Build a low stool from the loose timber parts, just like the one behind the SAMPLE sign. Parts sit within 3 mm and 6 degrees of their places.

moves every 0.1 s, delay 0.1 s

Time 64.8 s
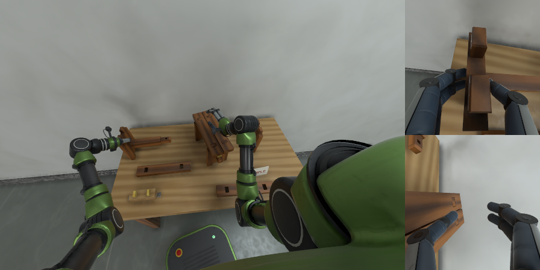C551 R510634387443520579503403526053t500465645i512534646m488535646e544658278 L382670377498572569599492511020t500520645i512483645m488483645e413645265

R568505493480535530500
R569506492479535530500
R569508491479534531500
R570510490479534531500
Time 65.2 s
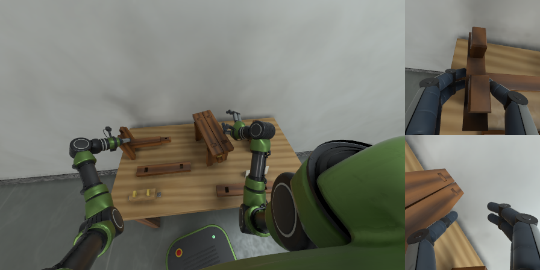C551 R532636386469524592545419537053t500465645i512534646m488535646e546659272 L382670377498572569599492511020t500520645i512483645m488483645e413645265

R571512489480533532500
R571514487479532532500
R570517484479531533500
R568520481479529533500
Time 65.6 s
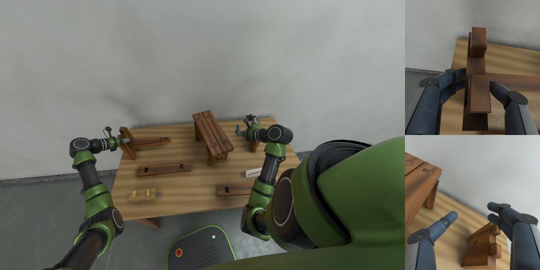C551 R555640383491539592581449529053t500465645i512534646m488535646e549659271 L382670377498572569599492511020t500520645i512483645m488483645e413645265

R561523478481525531500
R552524477483520528500
R538521479487515522500
R526516483491510515500
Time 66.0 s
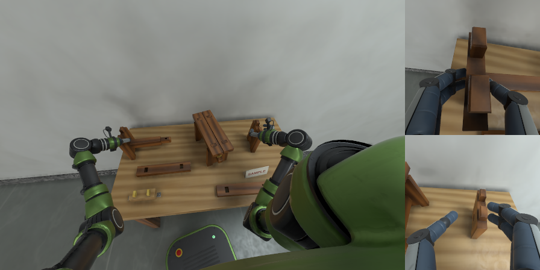C551 R575648376499557582598486511053t500465645i512534646m488535646e552659272 L382670377498572569599493511020t500520645i512483645m488483645e412645265

R514510489495506509500
hold
R502501497
hold
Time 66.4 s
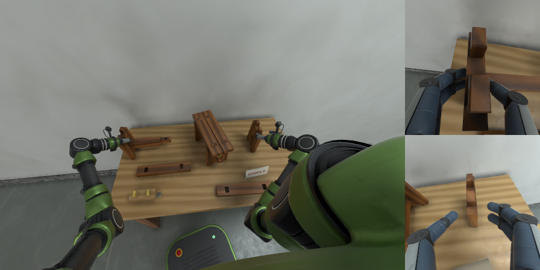C551 R582652372498563578600500502053t500465645i512534646m488535646e553659271 L382670377498572569599493511020t500520645i512483645m488483645e412645265

Lt500476489
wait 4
R499499498
hold
hold
R499500499
hold
hold
R499503503t500504500i500495500m500495500
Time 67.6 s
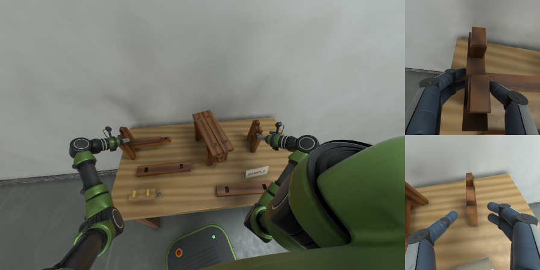C551 R582652372498563578600500502053t500465645i512534646m488535646e553659271 L382670377498572569599493511020t500520645i512483645m488483645e412645265

R499507508
R499515518500499499500t500504500i500495500m500495500
R499521526t500501500i500499500m500499500
R499527532t500506499i500495499m500495499
